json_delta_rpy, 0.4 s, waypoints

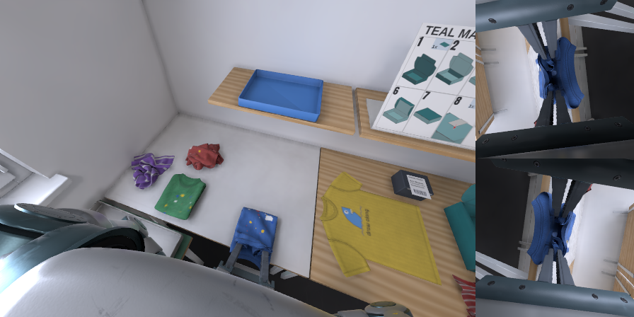R 266 -42 816, 90 11 -41, 41 0 91, 8. L 267 65 815, 90 -13 -41, -41 0 -91, 7. Base. Head 18 52. Camera 123 24 1594, 58 19 -79, 31 -95 0

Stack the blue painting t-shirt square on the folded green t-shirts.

{"right": {"position": {"x": -11.9, "y": 0.4, "z": 0.7}, "rotation": {"roll": -0.2, "pitch": -3.7, "yaw": 0.3}, "grip": 0.11}, "left": {"position": {"x": -11.6, "y": -0.1, "z": 1.1}, "rotation": {"roll": -0.2, "pitch": -3.7, "yaw": 0.0}, "grip": 0.11}, "base": {"forward": 0.1, "left": 0.0, "turn_left": 0.0}}
